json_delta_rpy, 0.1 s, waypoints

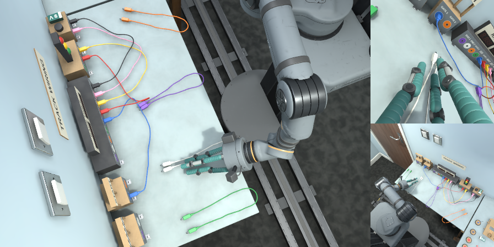R 513 219 39, 86 -20 -47, 46 -11 88, 26. Base. Camera 575 348 1078, -10 -25 -96, -93 37 0

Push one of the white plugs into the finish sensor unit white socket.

{"arm": {"position": {"x": -1.1, "y": 2.6, "z": -14.0}, "rotation": {"roll": -0.1, "pitch": -0.1, "yaw": -1.1}}}
